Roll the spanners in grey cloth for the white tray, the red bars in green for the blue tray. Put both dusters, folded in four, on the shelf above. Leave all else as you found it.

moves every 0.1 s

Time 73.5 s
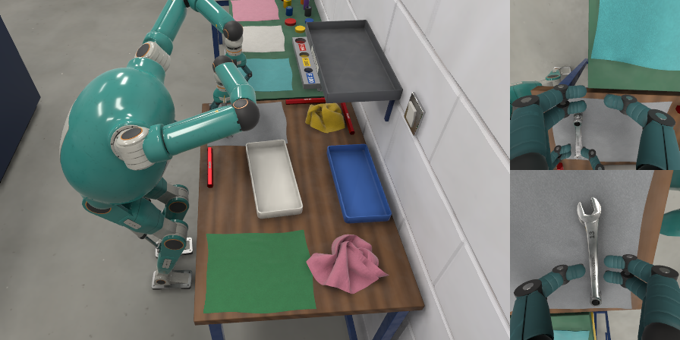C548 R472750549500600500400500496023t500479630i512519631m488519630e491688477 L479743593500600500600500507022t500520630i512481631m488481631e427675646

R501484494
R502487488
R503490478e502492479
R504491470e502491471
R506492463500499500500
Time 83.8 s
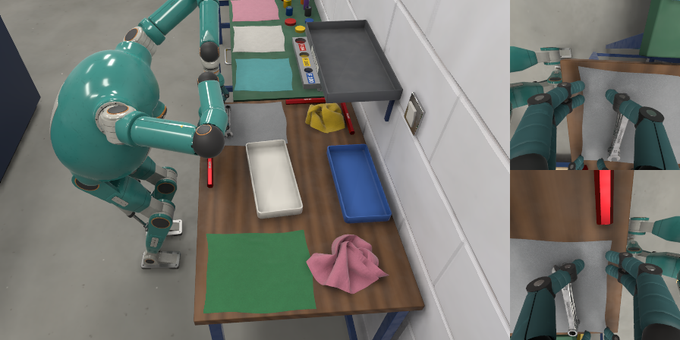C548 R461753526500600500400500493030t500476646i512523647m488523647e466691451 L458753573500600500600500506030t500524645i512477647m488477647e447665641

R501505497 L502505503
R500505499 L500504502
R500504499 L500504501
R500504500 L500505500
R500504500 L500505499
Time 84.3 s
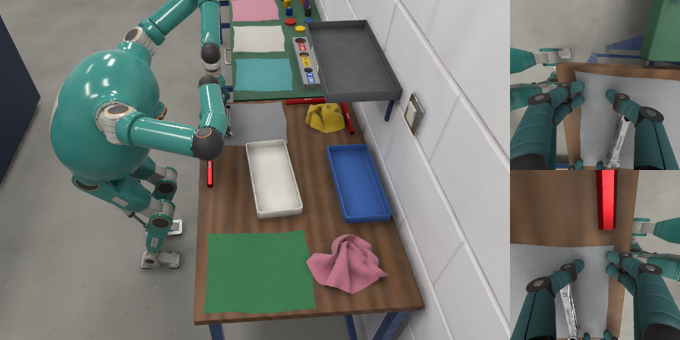C548 R461755525500600500400500493030t500476646i512523647m488523647e466692450 L458755574500600500600500507030t500524646i512477647m488477647e447666641

R500503500
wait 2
R501502500m500499500 L501502500t500499500
R502502500t500506499i500495499m500495499 L502502500t500494498i500504499m500504499
R503502500t500513496i500490497m500489497 L503501500t500486495i500510497m500510497
R503502500t500520492i500484495m500484495e500498501 L503501500t500480492i500516495m500516495
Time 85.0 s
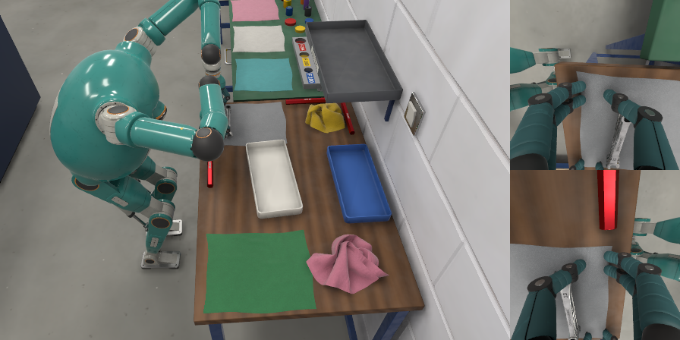C548 R462755525500600500400500493021t500480644i512519646m488518646e466692450 L459756574500600500600500506021t500519644i512481646m488481646e447667641

R503501500t500519492i500485495m500485495e500497500 L503501500t500483493i500515495m500515495e500497498
Rt500513495i500488497m500489497 Lt500491497i500509498m500509498
R502499501m500493498 L502499500t500511507i500494504m500493504
R502501500t500504500m500495499 L502501501t500509506i500494504m500494504
R503500500t500504500i500495499m500496499 L503500500t500509506i500494504m500494504
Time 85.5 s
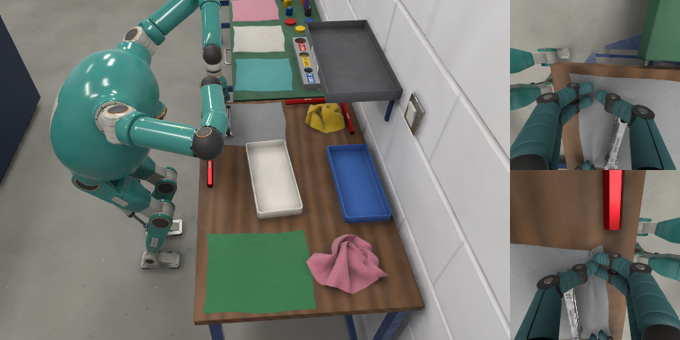C548 R463756525500600500400500493000t500496639i512507643m488506642e466692450 L460756574500600500600500506006t500512643i512489645m488488645e447666641

R503500500t500505499i500494498m500495499 L502500500t500500501i500500501m500501500
Rt500506498i500493497m500494498 L502500500t500491497i500507498m500508498
R502500501t500508497i500491497m500492498 L502501500t500483491i500514494m500514494
R502500501t500509496i500490496m500492497 L502501500t500483491i500514494m500514494
R502500500m500492497 L502500500t500489495i500510496m500510496
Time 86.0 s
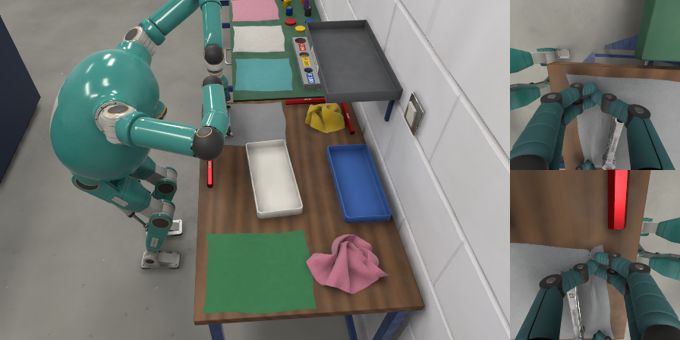C548 R464755525500600500400500493000t500496641i512507644m488505644e466692451 L461756574500600500600500506000t500502640i512496643m488496643e448666641

Rt500507497i500491497 Lt500508506i500494504m500494504
Rt500506498i500492497m500494498 Lt500504503i500497502m500497502
Rt500508497i500491497m500493497 Lt500505504i500497503m500497503
Rt500511495i500488495m500490496 L501500500t500499502i500502501m500502501
R501500500t500512494i500487494
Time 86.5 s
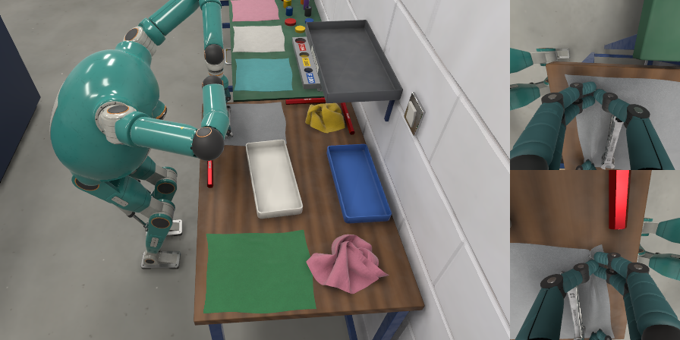C548 R464755525500600500400500493000t500497642i512506645m488503644e466692450 L461756574500600500600500506000t500507645i512494646m488493646e448666641

Rm500490496 Lt500497501i500503501m500504501
Rt500512494i500487494 Lt500496500i500504500m500504500
R500501500 Lt500496500i500505500m500505500
Ri500486494 Lt500496498i500503498m500504498
Rm500490495 Lt500488493i500510495m500510495
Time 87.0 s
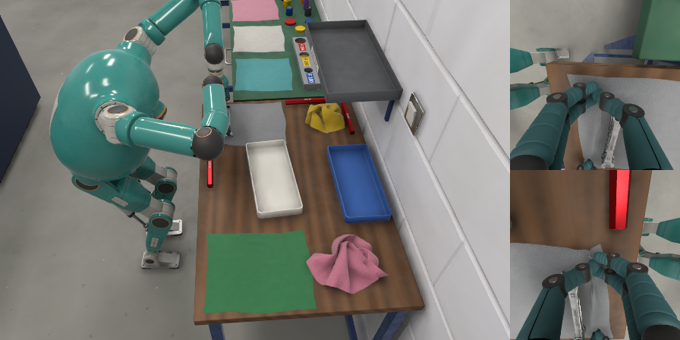C548 R465755525500600500400500493000t500498642i512506645m488502644e466692450 L462755574500600500600500506000t500504646i512496647m488497647e448666641

Lt500480488i500516492m500516492
Lt500479488i500517492m500516492
Rt500512493
hold
hold
Li500515492
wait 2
L500498501t500484490i500513493m500513493
L500496501t500493496i500506497m500506497
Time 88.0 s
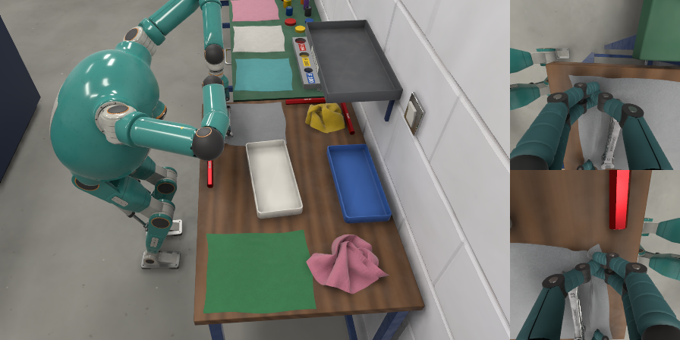C548 R465755525500600500400500493000t500498641i512505645m488502644e466692450 L462756574500600500600500506000t500501644i512498646m488499646e448666641

Ri500487494 L500495501t500508500i500493500m500493500
L499496501t500507501i500495501m500494501
L499498502t500513501i500488501m500487501
L499499502t500506502i500495501m500494501
Rt500511494i500488494m500489495 Lt500510500i500490500m500490500
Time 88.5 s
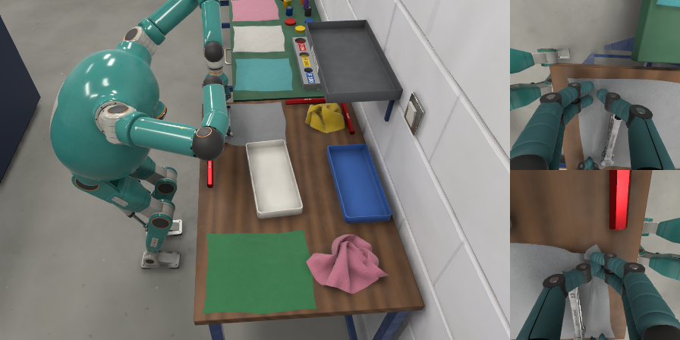C548 R465755525500600500400500493000t500500641i512502644m488502644e466692450 L461754575500600500600500506004t500511645i512490647m488490647e446666642

L499500502t500503500i500496500m500497500
Lt500508500i500492500m500492500
Rt500511494 L499500502t500503500i500496500m500496500
Lt500507500i500493500m500492500
L500501502t500505500
